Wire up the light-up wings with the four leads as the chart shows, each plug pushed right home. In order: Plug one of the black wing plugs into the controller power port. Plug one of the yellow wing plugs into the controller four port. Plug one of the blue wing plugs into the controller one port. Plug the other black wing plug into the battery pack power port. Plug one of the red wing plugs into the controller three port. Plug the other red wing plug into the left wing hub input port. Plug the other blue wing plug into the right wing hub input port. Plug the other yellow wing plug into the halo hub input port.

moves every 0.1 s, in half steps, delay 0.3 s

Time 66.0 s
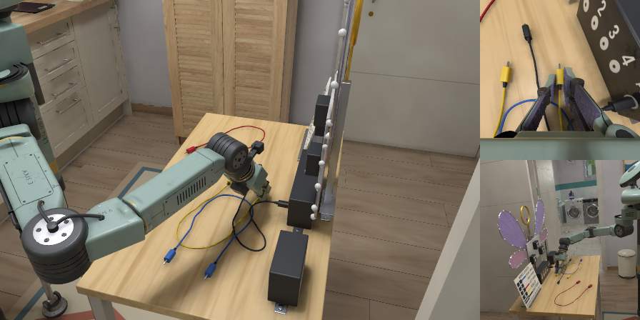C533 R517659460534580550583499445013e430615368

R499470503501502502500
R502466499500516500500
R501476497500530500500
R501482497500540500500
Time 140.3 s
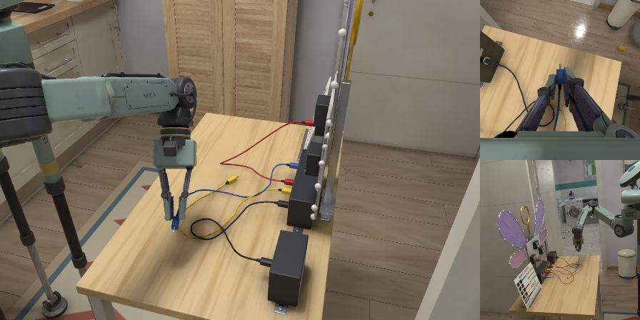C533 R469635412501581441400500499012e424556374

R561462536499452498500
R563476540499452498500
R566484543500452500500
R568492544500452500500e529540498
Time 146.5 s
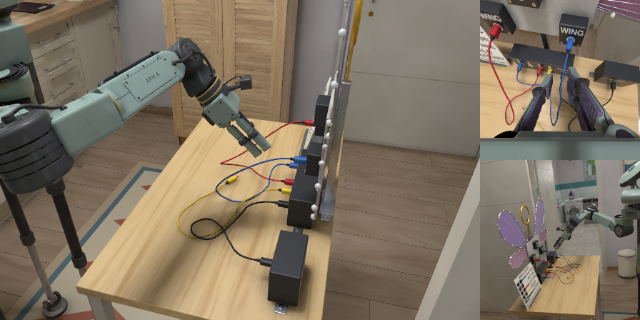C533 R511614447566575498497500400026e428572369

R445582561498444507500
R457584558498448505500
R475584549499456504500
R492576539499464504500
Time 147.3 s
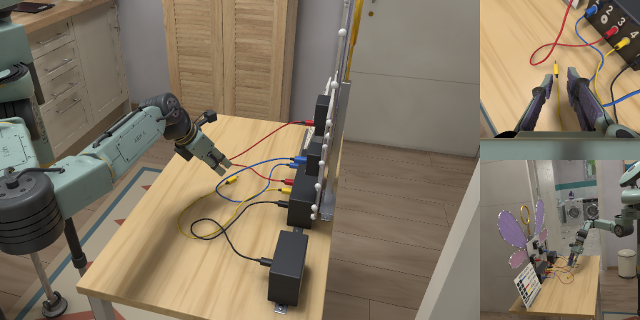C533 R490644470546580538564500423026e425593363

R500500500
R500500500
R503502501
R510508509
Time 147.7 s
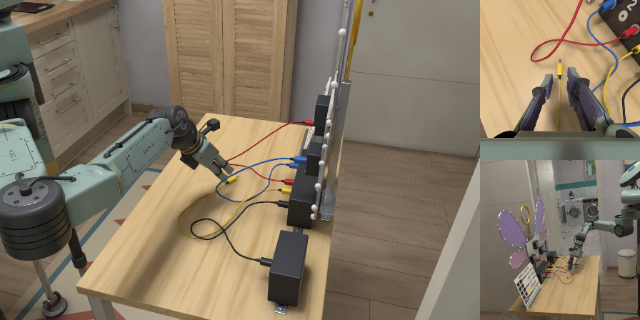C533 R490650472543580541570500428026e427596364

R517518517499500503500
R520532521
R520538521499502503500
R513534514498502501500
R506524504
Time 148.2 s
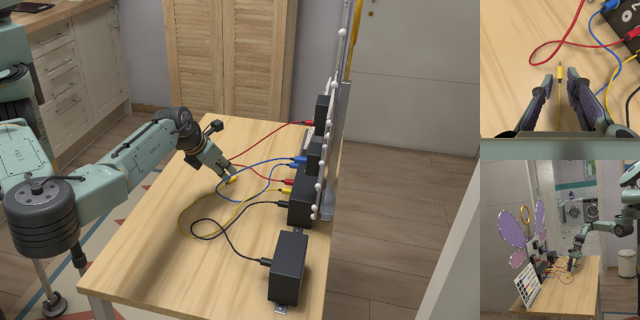C533 R492652473542581541570500428026e429597366

R500514500
hold
hold
hold
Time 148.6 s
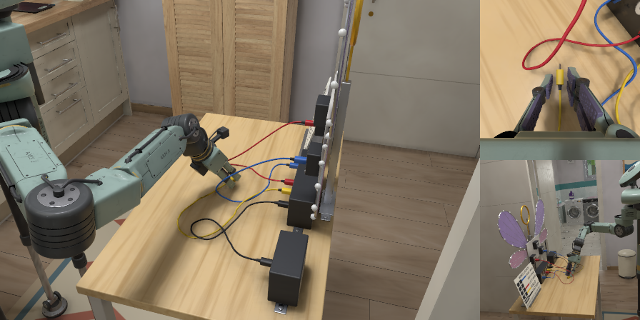C533 R495659476542582540569500428025e434601369

R500504500501500502474
hold
hold
hold
hold
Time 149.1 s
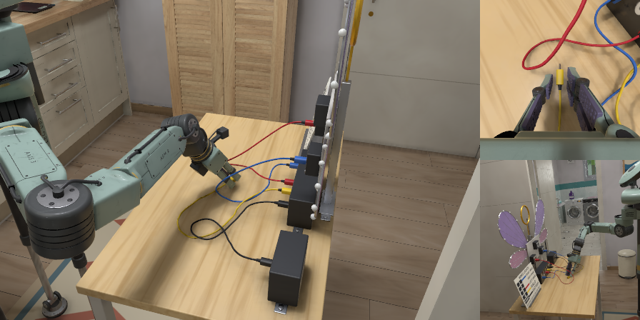C533 R495659476542581540569500428024e434601369

hold
hold
hold
R494488496
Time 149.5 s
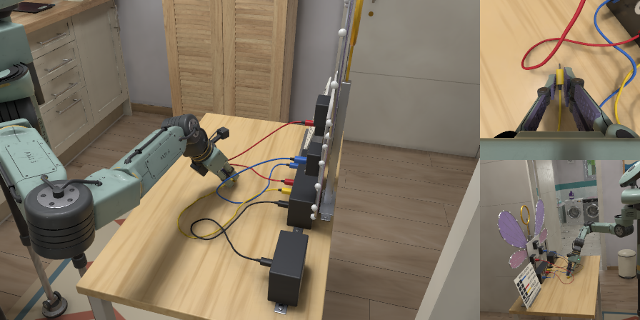C533 R495659476542582540569500428013e434601369

R490468491
R483444476
R477426466500502500500e458446472
R482412466500514500500e466438482
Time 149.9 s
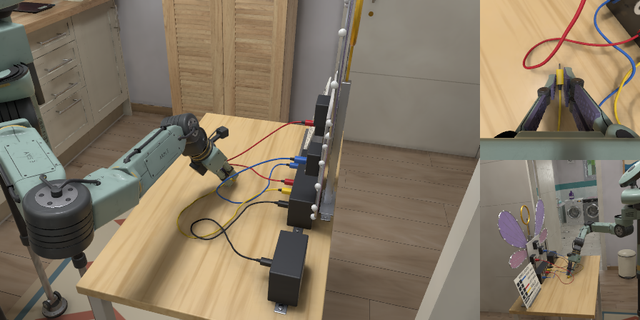C533 R495658476542582540569500428012e434601369

R490402478500526500500e484434497
R499400492500536500500e505428513
R508400497500542500500
R520400502500546500500
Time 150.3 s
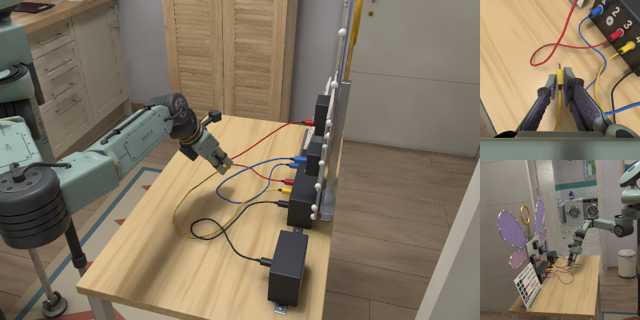C533 R491641469545581537564500423012e427591364

R530404502500548500500
R547416501500550500500
R561426500499548498500e552462558
R575436497499548498500e561480566
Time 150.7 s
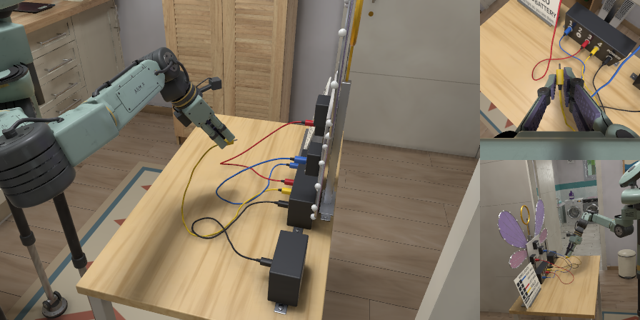C533 R493620469554582522537500407012e429576369

R583448496499548498500e564494567
R590456492497546499500e558490569
R593462489498544501500e547482568
R588470486499536498500
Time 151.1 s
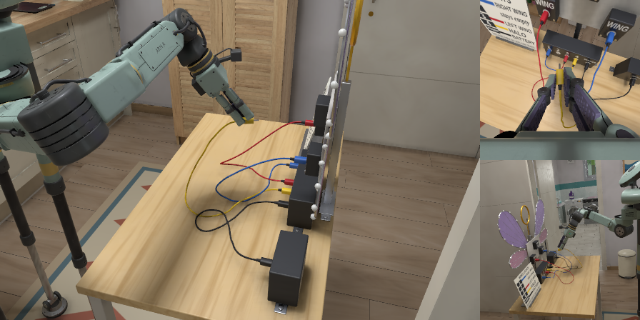C533 R505606468558582505508500400012e439566381

R573482485499526496500
R555490487499514498500
R539496491
R519500493499500498500
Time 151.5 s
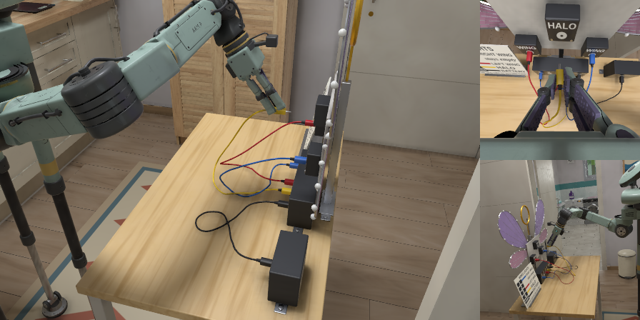C533 R525598466555582485474500403012e450563395

hold
hold
hold
hold
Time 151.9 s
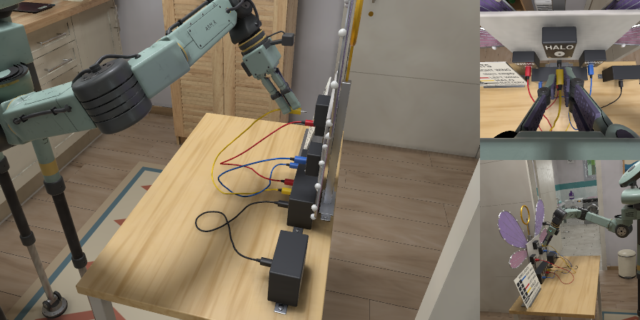C533 R532597464555582483470500405012e452563399

hold
hold
hold
R504500499
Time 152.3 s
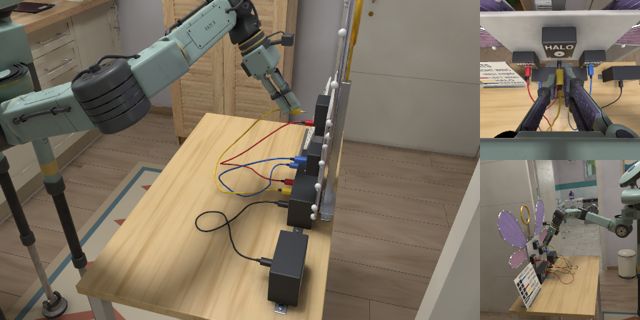C533 R532597464555581483470500404012e452563398

R509500497
R512500498
R512500498
R511500496
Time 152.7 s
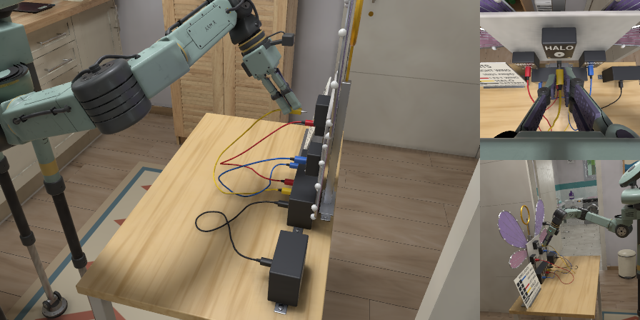C533 R532597464555581483471500404012e452564398

R511500496
R511500496
R510500499
R509500497
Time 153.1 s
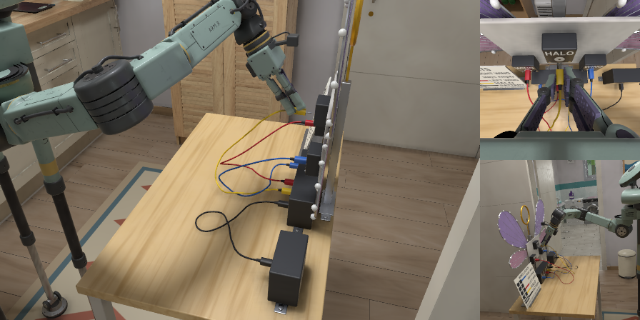C533 R535597463555582483471500404012e453564399

R511500496501500497500
R511500496500500494500
R511500496497500492500
R513500495497500491500
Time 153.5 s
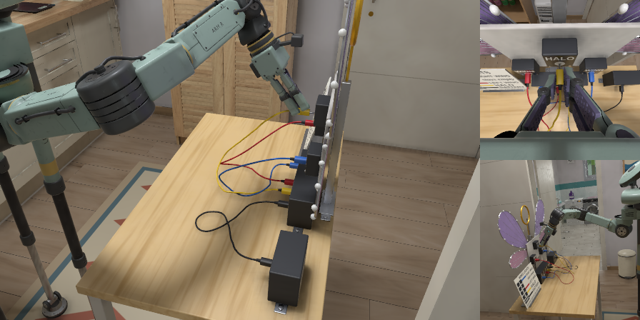C533 R537597463555581483471500404012e454565400

R513502495497500491500
R515502495499500490500e505516496
R519502493e508524497
R518502492e506518500
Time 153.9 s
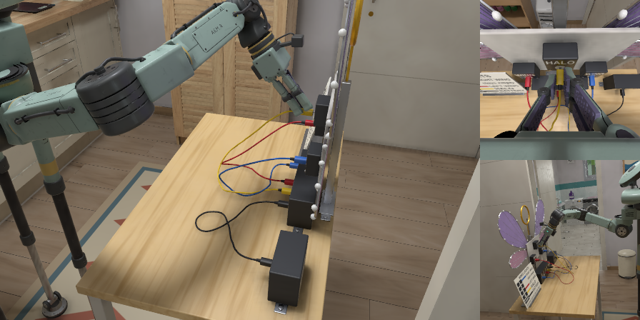C533 R539597463559579482471500404012e454565399

R518502492
hold
hold
R509502497
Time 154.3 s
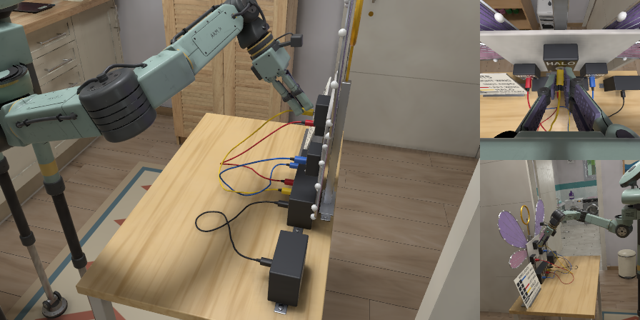C533 R539597463560578482471500404012e454568399

R502502499499502496513
R500500500
hold
hold
hold
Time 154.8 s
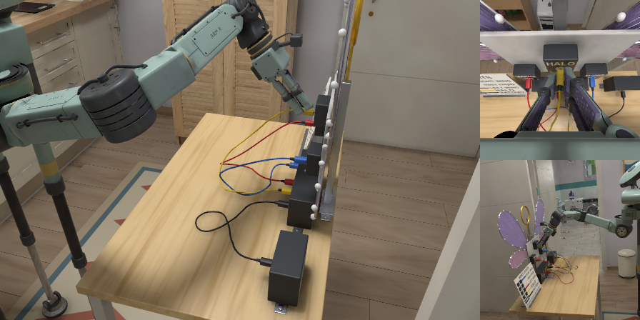C533 R539597463561577482471500404012e454568399

hold
R498502501
R496504499499498498500
R495506498
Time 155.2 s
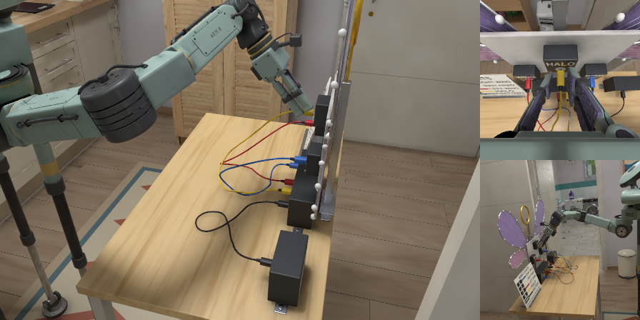C533 R539597463561577481470500404025e454568399

R495508498499498498500
R498508501
R500506500500498500500
R500504500
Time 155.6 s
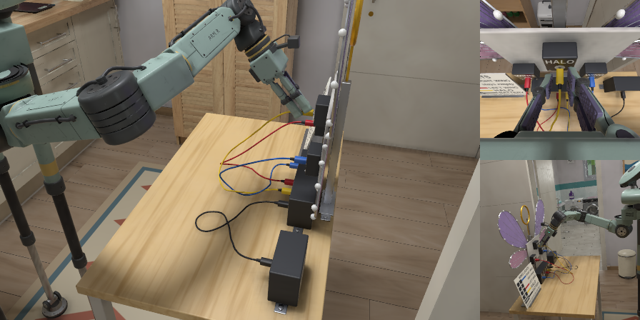C533 R538597462562576481471500404026e454568398

hold
hold
R500500500500500500474
hold
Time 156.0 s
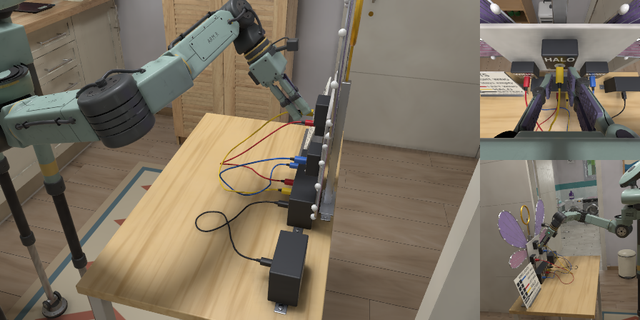C533 R538599462563576482473500404025e454569397

hold
hold
hold
hold
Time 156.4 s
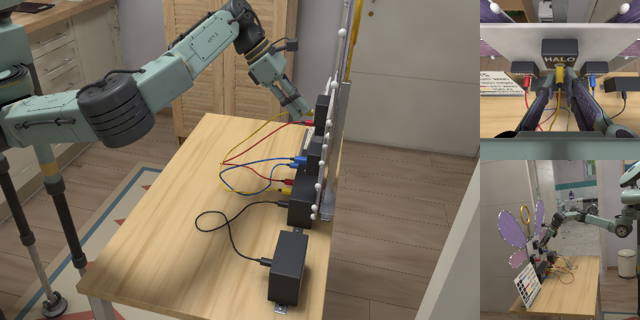C533 R538599462563576482473500404014e454569397

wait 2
R502498499
R504500499
R508500499
R510500499
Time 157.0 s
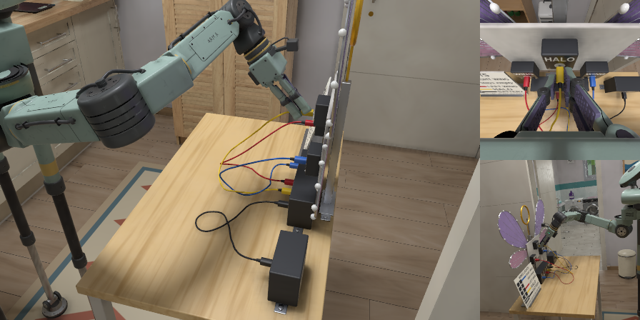C533 R538599462563576482472500404013e454569397

R512500498
R513502495
R515502495
R517502494
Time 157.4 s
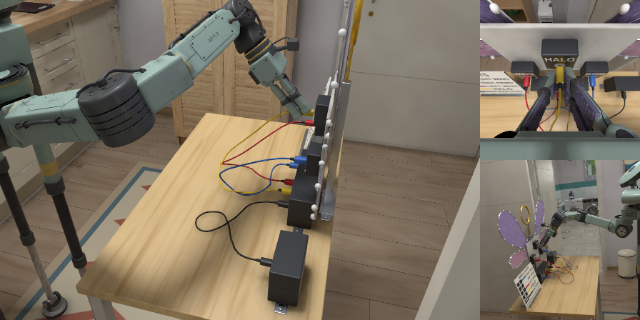C533 R538599462562577482472500404013e454569398

R517504494
hold
hold
R511502496
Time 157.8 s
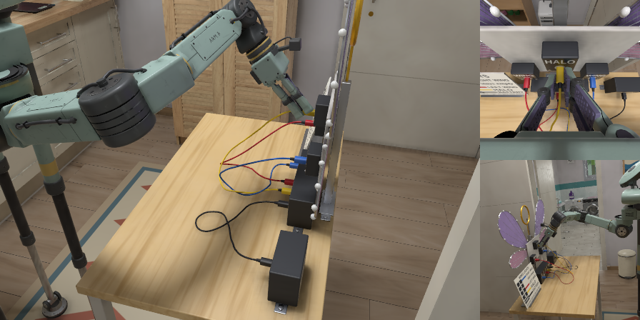C533 R539599462562577482473500404013e454569398

R508502497
R500502500
R498500501
R498500501
R498500501
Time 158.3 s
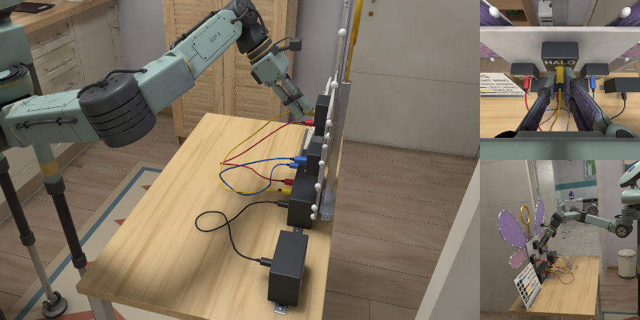C533 R539599462562576482472500404013e454569398

hold
hold
R498500501500500500513
hold
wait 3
